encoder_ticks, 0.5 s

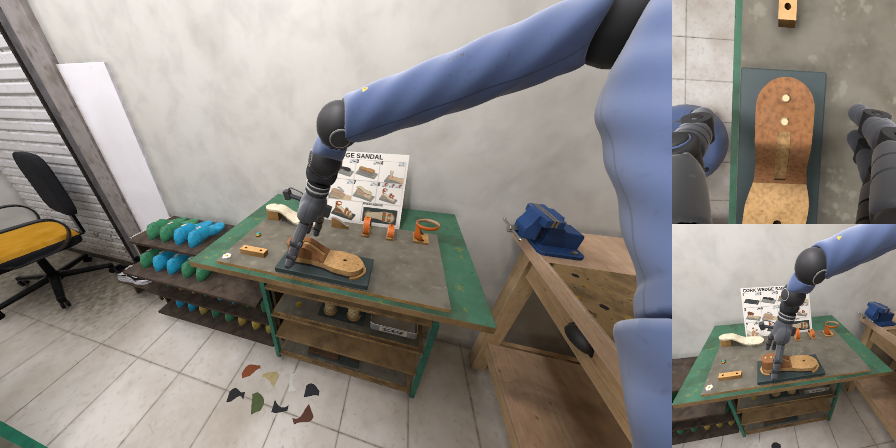R joints 133 28 -123 117 -47 20 -153, 706 -10 90, 15 26 -95, 90 -44 2, 143, tips 0 -85 180, 15 78 182, -15 82 181. Torso joints 513. Base. Head -9 30. Camera 145 -19 474, 85 -14 -50, -16 -99 0
3557,2365,654,3378,1512,2274,311,143,0,-85,180,15,78,182,-15,82,181,513,0,0,2048,1941,2386

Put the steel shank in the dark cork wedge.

3564,2366,657,3376,1508,2283,312,138,0,-80,177,15,77,178,-15,79,178,513,0,0,2048,1943,2387
